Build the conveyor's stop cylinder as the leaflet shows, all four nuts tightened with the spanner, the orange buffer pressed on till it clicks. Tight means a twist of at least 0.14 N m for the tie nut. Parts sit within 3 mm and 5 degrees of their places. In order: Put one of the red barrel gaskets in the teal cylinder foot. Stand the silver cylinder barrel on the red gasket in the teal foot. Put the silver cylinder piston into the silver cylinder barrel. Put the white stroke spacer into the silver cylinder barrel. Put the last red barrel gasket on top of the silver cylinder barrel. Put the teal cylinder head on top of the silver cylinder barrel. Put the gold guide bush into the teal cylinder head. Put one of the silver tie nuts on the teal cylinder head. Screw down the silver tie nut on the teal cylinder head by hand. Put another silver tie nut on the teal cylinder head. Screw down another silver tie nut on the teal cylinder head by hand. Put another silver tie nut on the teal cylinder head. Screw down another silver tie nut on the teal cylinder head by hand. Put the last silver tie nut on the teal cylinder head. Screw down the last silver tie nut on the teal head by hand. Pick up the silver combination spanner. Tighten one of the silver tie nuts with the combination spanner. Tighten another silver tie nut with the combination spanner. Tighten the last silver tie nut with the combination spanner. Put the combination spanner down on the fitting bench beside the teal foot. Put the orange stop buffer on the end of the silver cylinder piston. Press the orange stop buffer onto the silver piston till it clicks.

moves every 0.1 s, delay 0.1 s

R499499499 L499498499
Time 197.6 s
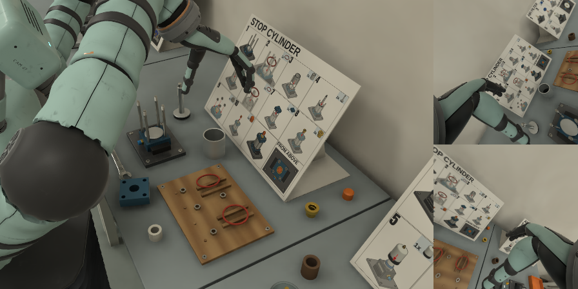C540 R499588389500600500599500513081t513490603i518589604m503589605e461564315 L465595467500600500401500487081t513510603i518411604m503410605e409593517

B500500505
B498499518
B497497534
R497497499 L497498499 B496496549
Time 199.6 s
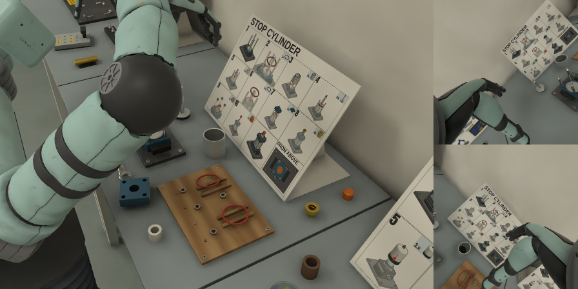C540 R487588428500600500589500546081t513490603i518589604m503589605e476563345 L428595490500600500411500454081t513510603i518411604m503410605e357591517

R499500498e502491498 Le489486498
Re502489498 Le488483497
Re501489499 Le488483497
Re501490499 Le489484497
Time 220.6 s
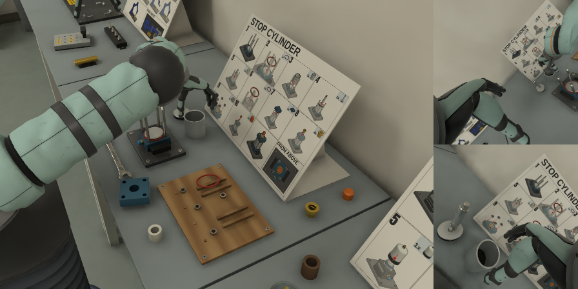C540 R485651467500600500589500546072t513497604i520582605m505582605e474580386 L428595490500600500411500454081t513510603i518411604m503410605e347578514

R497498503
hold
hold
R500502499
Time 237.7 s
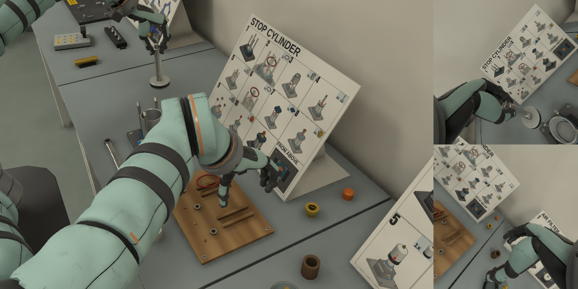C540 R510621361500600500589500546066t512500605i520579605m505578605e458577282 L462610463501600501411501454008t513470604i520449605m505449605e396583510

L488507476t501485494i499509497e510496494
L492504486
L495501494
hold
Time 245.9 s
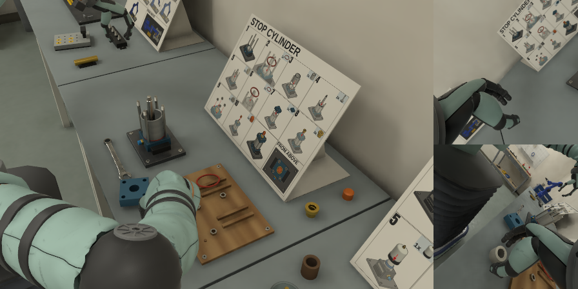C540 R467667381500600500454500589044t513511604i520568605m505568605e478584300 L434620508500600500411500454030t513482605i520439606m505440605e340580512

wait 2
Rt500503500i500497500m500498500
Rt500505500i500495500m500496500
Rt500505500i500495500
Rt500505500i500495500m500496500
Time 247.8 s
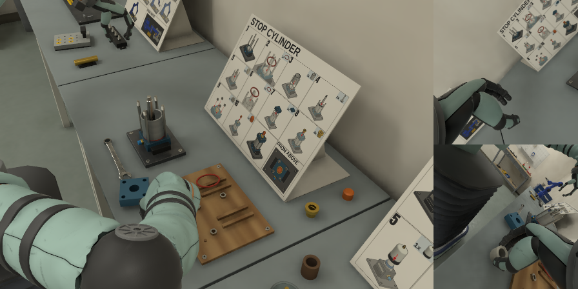C540 R467667381500600500454500589021t513522604i520555605m505556605e478584300 L434620508500600500411500454030t513482605i520439606m505440605e340581513

R499486501e498493500
R499477505e497489500
R498469511e498487503
R496470525500500501500e507488517
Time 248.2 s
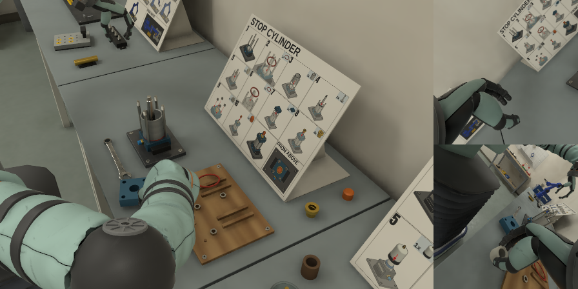C540 R466656385500600500454500589021t513522604i520555605m505556605e477580300 L434620508500600500411500454030t513482605i520439606m505440605e340580513

R495472538e514485534
R494475545e516485542
R494477547e513484544
R494477546
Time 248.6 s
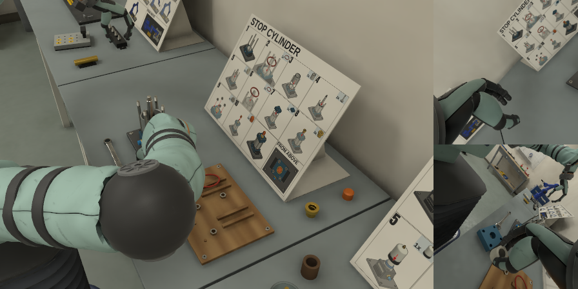C540 R464646405499600499454500589021t513522604i520555605m505556605e483572317 L434620508500600500411500454030t513482605i520439606m505440605e340580513

R494478545
R494477546
R494478546
R494478546e498491542
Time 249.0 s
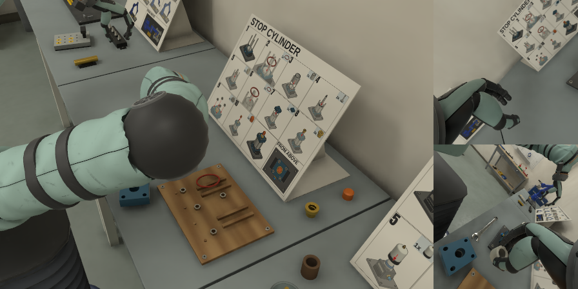C540 R462638423499600499454500589021t513522604i520555605m505556605e484567336 L434620508500600500411500454030t513482605i520439606m505440605e339580512

R494477545e495492542
R494477546e494495540
R495478545
R496480542
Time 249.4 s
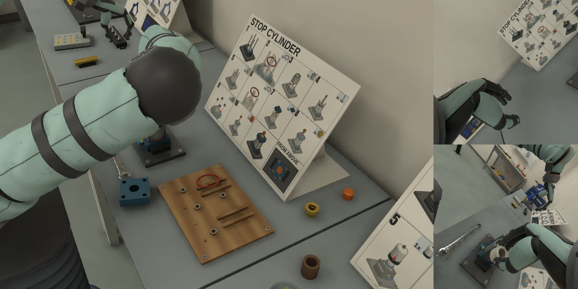C540 R459627447499600499454501589021t513522604i520555605m505556605e481564355 L434620508500600500411500454030t513482605i520439606m505440605e339580512

R496484537e496510532
R497495523e499512522
R499505510
R500505502
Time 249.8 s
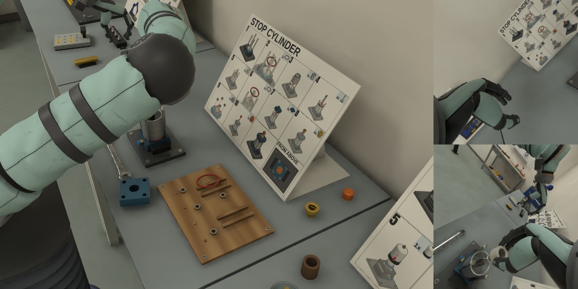C540 R458626456499600499454500589021t513522604i520555605m505556605e480567365 L434620508500600500411500454030t513482605i520439606m505440605e340580513

hold
hold
hold
R500503498501500499500
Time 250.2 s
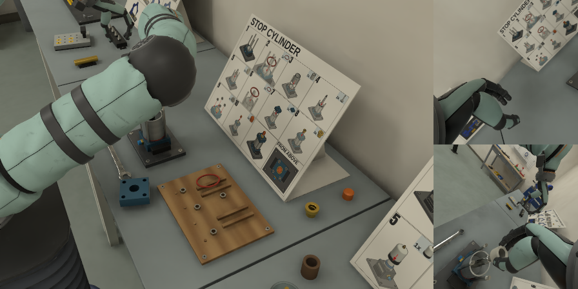C540 R458627456500600500454500589021t513522604i520555605m505556605e480568365 L434620508500600500411500454030t513482605i520439606m505440605e339580512

R500507497502500498500
R500508497
R500509498
R499511499
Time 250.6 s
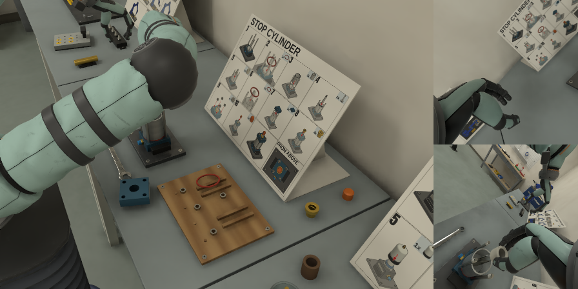C540 R459632456501600502454499589021t513522604i520555605m505556605e481569365 L434620508500600500411500454030t513482605i520439606m505440605e339580512

R499513499
R500518498
R500522498
R500520499
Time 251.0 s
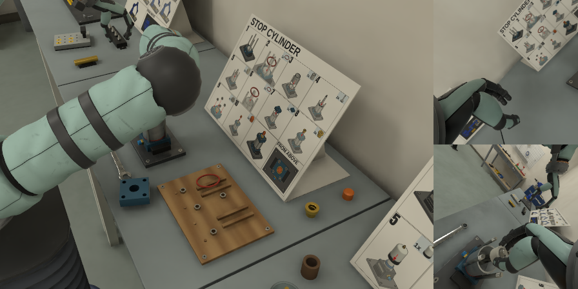C540 R459639455501600501454499589021t513522604i520555605m505556605e482573366 L434620508500600500411500454030t513482605i520439606m505440605e339580512

R500516499e500507507
R499511499e499503505
R499507498e501505502
Re502506501
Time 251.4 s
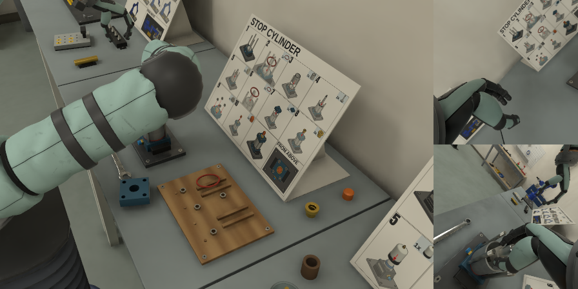C540 R459646455501600502454499589021t513522604i520555605m505556605e482575368 L434620508500600500411500454030t513482605i520439606m505440605e339580513

hold
hold
hold
hold
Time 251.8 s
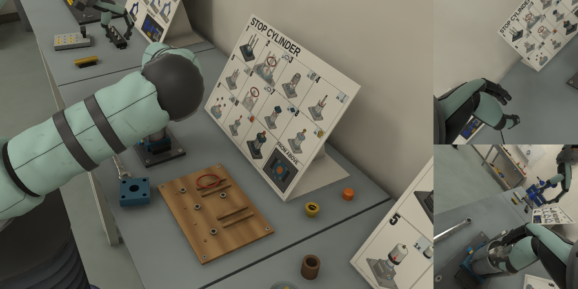C540 R459646456501600502454499589021t513522604i520555605m505556605e482575368 L434620508500600500411500454030t513482605i520439606m505440605e339580512

hold
hold
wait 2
Rt500506499i500497500m500497500
Rt500499500i500499500m500499500
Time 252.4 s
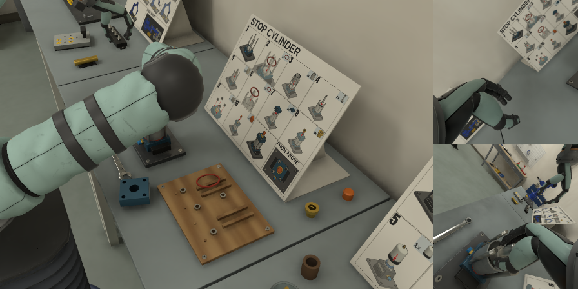C540 R459646456501600502454499589022t513522604i520555606m505557606e482575368 L434620508500600500411500454030t513482605i520439606m505440605e339581512

Ri500501500m500501500
Rt500498500i500502500m500502500
Rt500498500i500503500
Rt500497500i500503500m500503500
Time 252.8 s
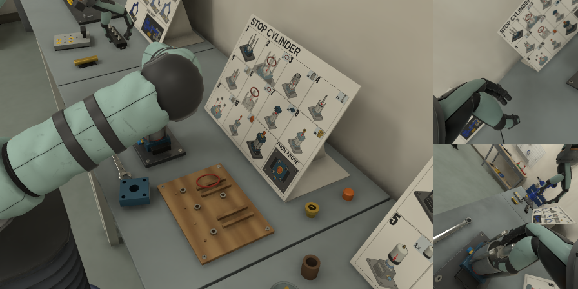C540 R459646456501600502454499589026t513520604i520557606m505558606e482575368 L434620508500600500411500454030t513482605i520439606m505440605e339581512

Rt500497500i500503500
Rt500498500i500503500m500503500
hold
hold
Ri500501500
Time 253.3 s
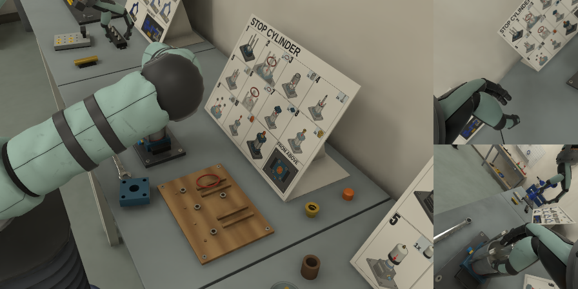C540 R459646455501600502454499589032t513517604i520561606m505562606e482575368 L434620508500600500411500454030t513482605i520439606m505440605e339580512

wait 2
R499493498t500495500i500505500m500504500
R499486498t500490500i500510500m500510500
R499480498t500485500i500515500m500515500
R499476499t500486500i500514500m500514500
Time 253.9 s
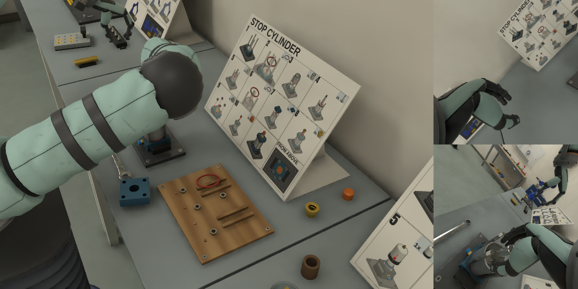C540 R459639455501600502454499589054t512506605i520573606m505573606e482573367 L434620508500600500411500454030t513482605i520439606m505440605e339580512

R500474499
R501473497499500500500
R504468493498500499500e495485495
R510467487497500498500
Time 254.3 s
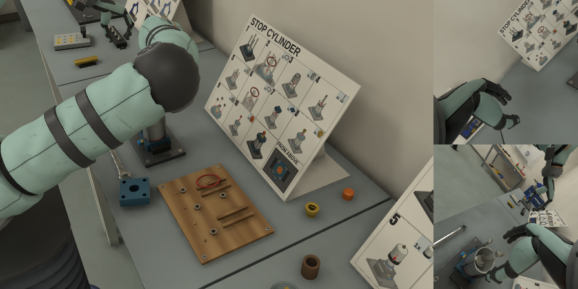C540 R460629454502600500454501589067t512499605i520579606m505579606e481567364 L434620508500600500411500454030t513482605i520439606m505440605e339580512

R518482478496500498500
R527501469495500498500
R531513466496501499500
R531520467497500499500e510511476
